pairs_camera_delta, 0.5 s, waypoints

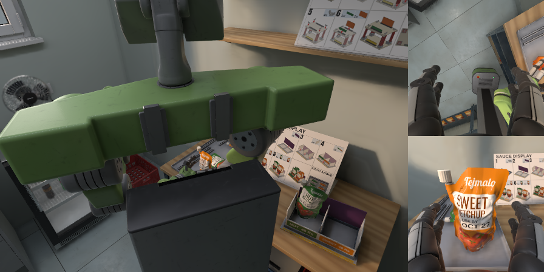R -1 151 1274, 68 -34 65, 74 33 -59, 126, tips 18 -74 147, 18 74 146, -18 73 147, -18 -74 147. L -359 50 1158, 5 84 54, 96 -20 22, 126, tips 18 74 147, 18 -74 147, -18 -74 147, -18 74 147. Base. Camera 931, -5 -84 -54

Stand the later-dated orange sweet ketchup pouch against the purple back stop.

R: position x=-38 y=-6 z=-52 rotation rx=+0.1 ry=+0.1 rz=+0.0 grip=-1 thumb thumb_x=+0 thumb_y=-1 thumb_z=-1 index index_x=+0 index_y=+0 index_z=+0 middle middle_x=+0 middle_y=+0 middle_z=+0 ring ring_x=+0 ring_y=-1 ring_z=+0 | L: position x=-1 y=+0 z=-1 rotation rx=+0.0 ry=+0.0 rz=-0.1 | base forward=+0 left=+0 turn_left=+0.0
